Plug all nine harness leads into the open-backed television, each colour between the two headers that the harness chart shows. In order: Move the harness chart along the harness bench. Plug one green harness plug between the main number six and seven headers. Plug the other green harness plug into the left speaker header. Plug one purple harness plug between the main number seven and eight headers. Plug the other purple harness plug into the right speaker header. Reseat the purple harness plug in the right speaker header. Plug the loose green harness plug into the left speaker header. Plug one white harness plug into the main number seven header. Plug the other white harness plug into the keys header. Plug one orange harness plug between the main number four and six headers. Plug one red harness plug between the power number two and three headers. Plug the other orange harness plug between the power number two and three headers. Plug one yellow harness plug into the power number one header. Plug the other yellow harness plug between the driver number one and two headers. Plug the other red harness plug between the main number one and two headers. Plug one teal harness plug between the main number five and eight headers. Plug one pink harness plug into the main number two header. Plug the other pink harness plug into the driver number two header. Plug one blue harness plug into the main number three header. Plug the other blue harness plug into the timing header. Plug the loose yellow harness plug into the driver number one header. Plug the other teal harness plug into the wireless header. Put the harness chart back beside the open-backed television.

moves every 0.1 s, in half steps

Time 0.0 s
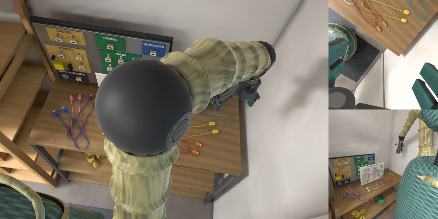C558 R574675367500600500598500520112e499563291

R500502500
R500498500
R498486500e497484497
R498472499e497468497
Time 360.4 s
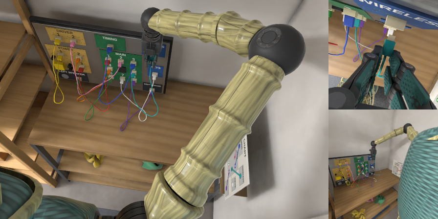C558 R503704437501600506599500486015e570594349

hold
R500502498
hold
hold
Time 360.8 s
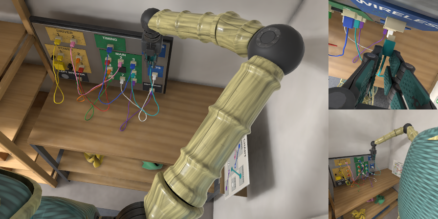C558 R503704437501600507599500486015e569594350

hold
hold
R498502499
hold
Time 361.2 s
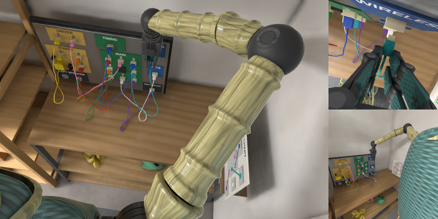C558 R503704437501600507599500486015e569594350

hold
hold
R500502498
R500500500
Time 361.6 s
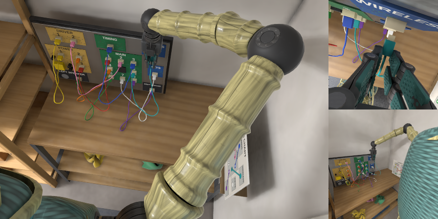C558 R503705437501600507599500486015e569594350

R499498504500498500500
R500498508
R500502508
R500504508
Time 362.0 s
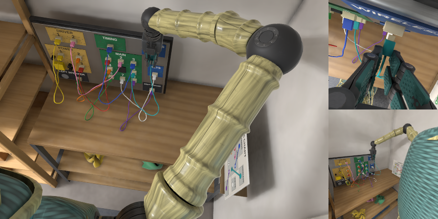C558 R503705439501600506599500487015e569595350

R497506507
R499506504
R501506504
hold
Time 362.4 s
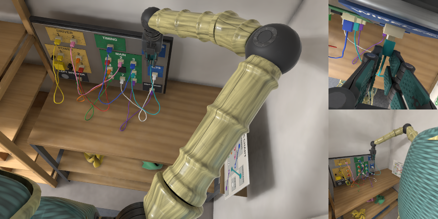C558 R503705440501600507599500487015e568595351

R499504504
R497504507
R499504506
R502504508
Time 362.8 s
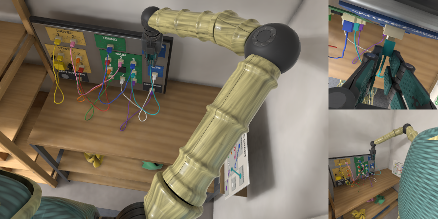C558 R503704440501600506599500487015e568595351

R503502512502500501500
R502504516
R502506516
R501506514
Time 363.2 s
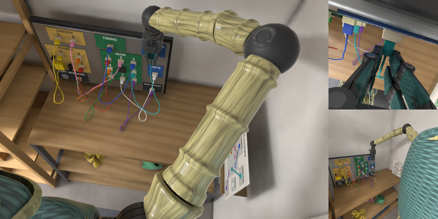C558 R503705441501600507599500487015e568595352

hold
R502504510
hold
hold
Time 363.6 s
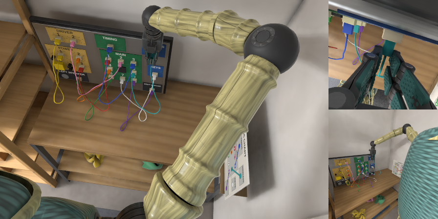C558 R503704441501600506599500487015e568596352

R500504502e505500497
R500504498e507498494
R499504496e505498495
hold
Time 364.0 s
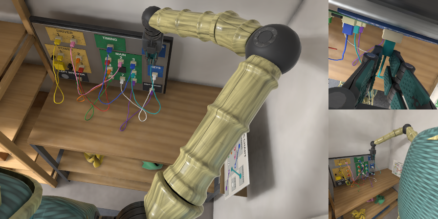C558 R503705441501600508599500487015e569596351

hold
hold
R500502498
R500502500500500500512
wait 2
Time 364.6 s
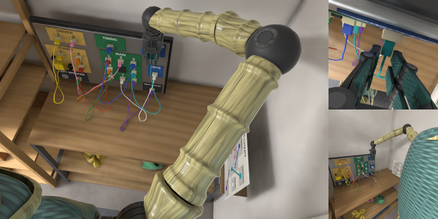C558 R503705441501600508599500487022e569596351

hold
R498500499
R496492491
R495484481
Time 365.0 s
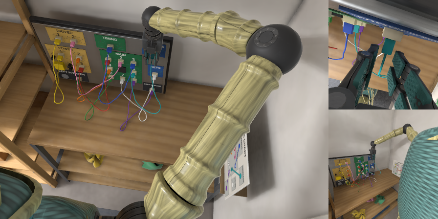C558 R503704440501600508599500487027e569595351

R494476466
R495472454500500500516
R498474439e527480459
R504476429498500499532e536482452
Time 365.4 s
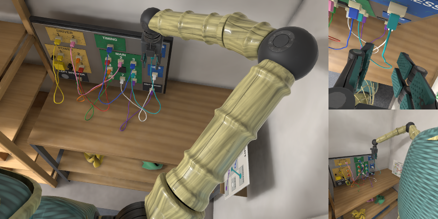C558 R502698429501600508599500487048e573591344

R507478426e537482448
R506478431e536484450
R503488454e523490468
R500496484500500500500
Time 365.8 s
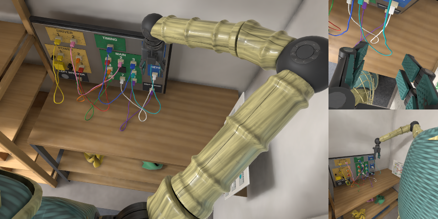C558 R504694417501600508599500487060e580588335

hold
hold
hold
hold
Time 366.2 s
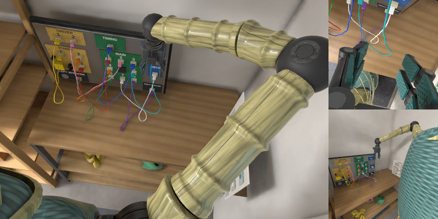C558 R504694417501600508599500487060e580588335

hold
R500500500
R500500500
hold
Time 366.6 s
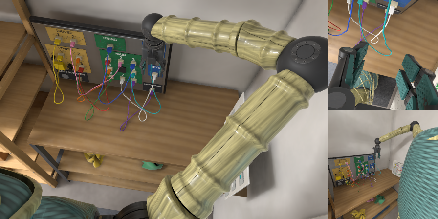C558 R504694418501600508599500487060e580588334

hold
R498502499
R501506496498498499500
R505514488494498499500e495494497
R510524483492496500500e491488498
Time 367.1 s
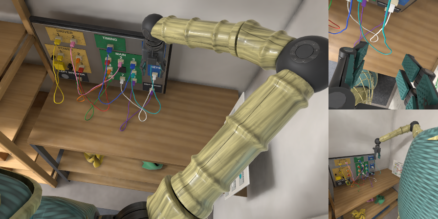C558 R504694417501600506599500488060e580588335

R515530476490494500500e489486496
R521536468485492499500e487482497
R528542461482492500500e483480498
R535546457480492501500e481478498
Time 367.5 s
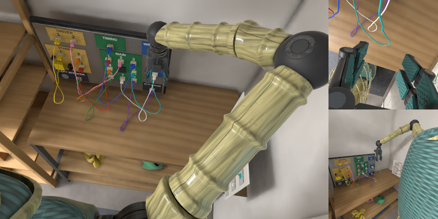C558 R509702410501600495600499494060e577585335

R540548451480492503500e479476497
R545546446478494503500e476472493
R552544442479494505500e474470494
R558542441479496507500e471468492
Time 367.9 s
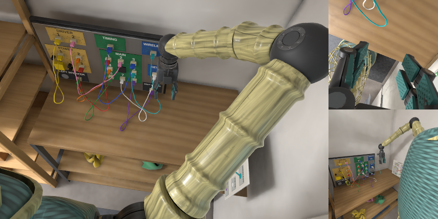C558 R518711400499598482600501498060e572580334

R564536440479498507500e469464491
R568530439481500509500e467464489
R572522440486502510500e464462486
R574518441490504511500e463460484
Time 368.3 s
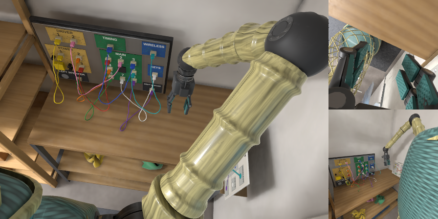C558 R534719386491594468600509498060e566573332

R577512445494506510500e463460484
R581504450499508506500e463460482
R584498453503508505500e460462481
R587494459507508503500e460462481
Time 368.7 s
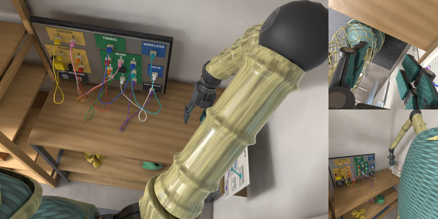C558 R552720375483593468598516493060e559566329

R589490467512508499500e463464482
R592488472518508496500e465466482
R597486477521506493500e465470482
R596482479520504489500e467472481
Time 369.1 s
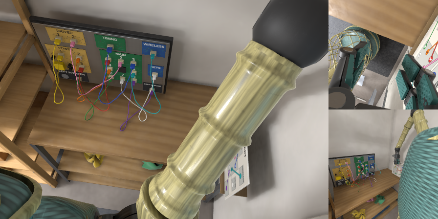C558 R570718369482596478598516489060e553560325

R593480478519504485500e469474483
R587478477517504486500e470476485
R579476479515502484500e472480486
R567476480513500485500e474480488
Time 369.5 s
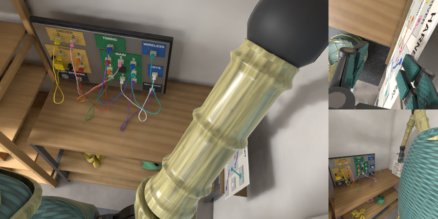C558 R592712364492599494599508488060e549555321

R555480481509502487500e477484491
R543484484506502490500e480488492
R528488489504500491500e484490494
R515494494e487492497
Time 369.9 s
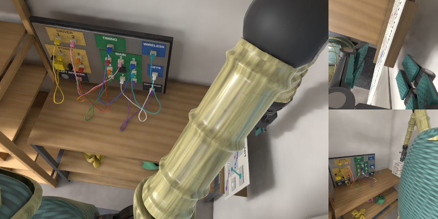C558 R602708360499600500599501487060e546553319

hold
hold
hold
hold
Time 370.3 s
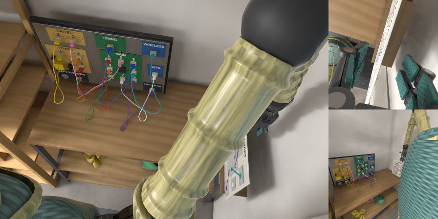C558 R603708360500600500599500487060e546553320

hold
hold
R498502500
hold
R498502500
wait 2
R498514500500500500496
R498530500500500500488
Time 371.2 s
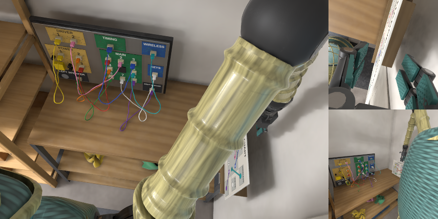C558 R603708360500600500599500487060e546554320

R500546500
R500556500502502500500
R500556498502502500497
R498548499
